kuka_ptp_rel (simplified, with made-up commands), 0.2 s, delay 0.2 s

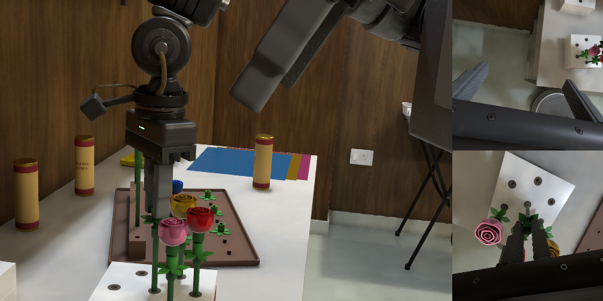R joints 109 0 -118 84 -64 22 -28, 552 -40 193, 0 0 -100, 37 -93 0, 13. L joints -30 128 49 122 -56 15 134, 509 312 409, 45 -22 -87, -45 -89 0, 110. Torso joints 783. Base. Camera 617 683 451, -20 -95 -24, -98 19 6

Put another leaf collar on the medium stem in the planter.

R: PTP_REL {A1 -0.34, A2 -0.09, A3 -0.13, A4 -0.14, A5 0.14, A6 -0.26, A7 -0.03}
R: GRIP(10.5)
L: PTP_REL {A1 -0.06, A2 0.03, A3 -0.01, A4 -0.08, A5 0.03, A6 0.00, A7 -0.04}
